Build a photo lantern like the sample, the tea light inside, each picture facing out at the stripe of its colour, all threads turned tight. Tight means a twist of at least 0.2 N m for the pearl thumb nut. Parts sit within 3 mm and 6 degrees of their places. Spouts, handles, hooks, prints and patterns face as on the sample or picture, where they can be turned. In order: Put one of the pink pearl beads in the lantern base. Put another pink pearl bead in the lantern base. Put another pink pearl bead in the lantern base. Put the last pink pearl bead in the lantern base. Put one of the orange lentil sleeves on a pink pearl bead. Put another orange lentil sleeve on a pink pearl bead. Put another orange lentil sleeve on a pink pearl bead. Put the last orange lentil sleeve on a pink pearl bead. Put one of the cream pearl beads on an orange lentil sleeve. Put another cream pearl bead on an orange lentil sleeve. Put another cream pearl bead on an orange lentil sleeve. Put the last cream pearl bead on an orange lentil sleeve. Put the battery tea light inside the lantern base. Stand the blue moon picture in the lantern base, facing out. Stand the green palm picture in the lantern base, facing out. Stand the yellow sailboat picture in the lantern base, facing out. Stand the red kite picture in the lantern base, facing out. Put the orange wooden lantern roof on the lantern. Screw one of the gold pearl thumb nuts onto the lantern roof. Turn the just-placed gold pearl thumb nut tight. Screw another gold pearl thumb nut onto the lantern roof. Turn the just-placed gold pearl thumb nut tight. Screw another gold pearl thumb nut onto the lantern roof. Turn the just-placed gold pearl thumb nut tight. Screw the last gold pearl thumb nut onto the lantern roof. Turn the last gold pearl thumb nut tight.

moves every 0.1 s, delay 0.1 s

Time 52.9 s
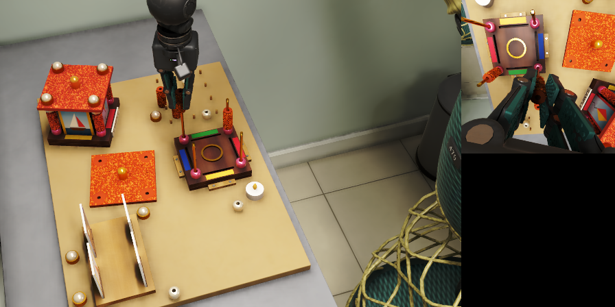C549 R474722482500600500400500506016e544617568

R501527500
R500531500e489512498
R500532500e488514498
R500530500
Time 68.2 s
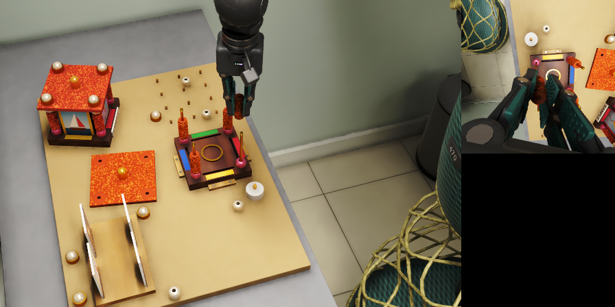C549 R504710466500600500400500506016e554603563

hold
hold
R502513499
R505524500
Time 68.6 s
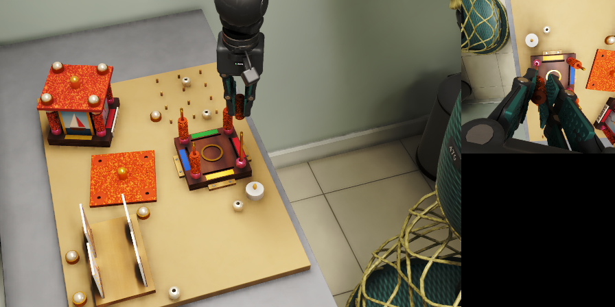C549 R504710466500600500400500506016e554603563

R504525500e490507498
R501519500
R500513501
R500508500
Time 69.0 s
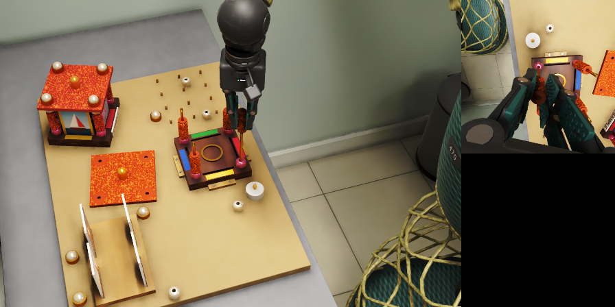C549 R505720466500600500400500506016e550606562

R501504499
hold
hold
hold
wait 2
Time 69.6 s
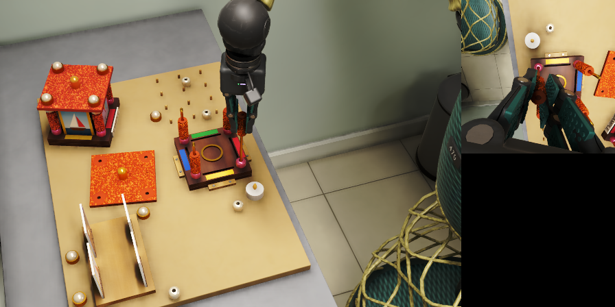C549 R505722466500600500400500506016e549606561

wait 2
R501508500
R501517500
R500526500e488509495
R500532500e484512494
